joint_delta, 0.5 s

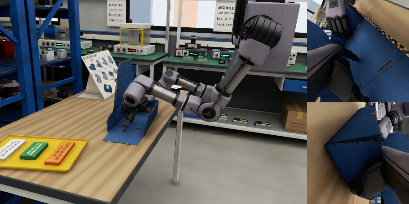R joints 8 -6 101 39 -67 -103, 566 -119 25, 70 6 -71, 5 99 13, 18, tips 16 30 124, 22 64 124, 5 63 124, -12 63 121, -31 61 110. L joints 20 -9 89 28 -87 -85, 563 104 16, 34 -1 -94, -9 100 -4, 70, tips 15 12 123, 26 -103 125, 5 -43 75, -11 -40 66, -27 -37 59. Torso joints 444. Base. Camera 215 1202 498, 19 -93 -30, -98 -21 4

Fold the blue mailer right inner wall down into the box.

R497486526451482472482t504543478i498475491m500484495r500493499l501496500 L495500487495508489485t502496501i499511502m500500500r500500500l500500500 B500500500
